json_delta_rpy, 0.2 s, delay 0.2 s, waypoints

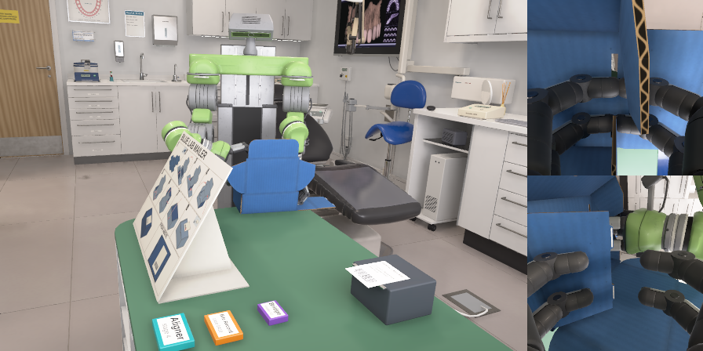R 596 -40 869, -12 89 -44, -7 44 90, 40, tips 18 -28 131, 18 28 131, -18 28 130, -18 -28 130. L 576 98 742, 2 0 -100, -14 99 -1, 0, tips 18 8 127, 18 -3 127, -18 -7 128, -18 7 128. Base. Camera 1883 -157 1216, -96 12 -27, 11 99 3

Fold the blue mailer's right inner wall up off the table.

{"right": {"position": {"x": 1.1, "y": 4.7, "z": -6.9}, "rotation": {"roll": -2.9, "pitch": 0.1, "yaw": 0.0}, "grip": 0.28, "thumb": {"thumb_x": 0.0, "thumb_y": 4.2, "thumb_z": 0.0}, "index": {"index_x": 0.0, "index_y": -3.0, "index_z": 0.0}, "middle": {"middle_x": 0.0, "middle_y": -2.0, "middle_z": 0.0}, "ring": {"ring_x": 0.0, "ring_y": 3.0, "ring_z": 0.0}}, "left": {"position": {"x": -1.9, "y": -0.1, "z": -15.8}, "rotation": {"roll": 0.0, "pitch": 1.1, "yaw": -0.1}, "grip": 0.01, "thumb": {"thumb_x": 0.0, "thumb_y": -2.9, "thumb_z": -0.1}, "index": {"index_x": 0.0, "index_y": 4.4, "index_z": -1.6}, "middle": {"middle_x": 0.0, "middle_y": 7.6, "middle_z": -2.2}, "ring": {"ring_x": 0.0, "ring_y": -8.2, "ring_z": -2.1}}, "base": {"forward": -0.6, "left": 0.5, "turn_left": 0.0}}
